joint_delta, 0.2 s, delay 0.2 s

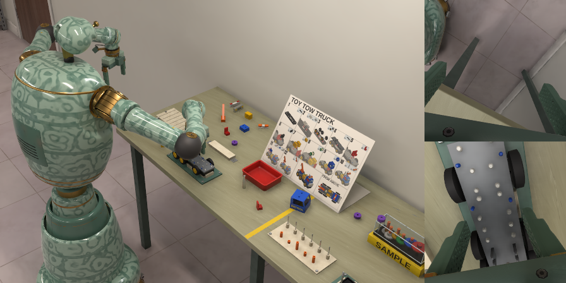R joints 44 78 -50 126 104 -102 -3, 368 -367 65, 0 -2 -100, -98 18 0, 62. L joints 98 52 -90 109 123 -108 13, 479 244 151, 0 0 -100, 98 19 0, 110. Torso joints 275. Base. Camera -928 -1592 1410, 61 54 -58, 66 -75 0

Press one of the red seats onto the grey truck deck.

R496647527443584592370474 B500500500
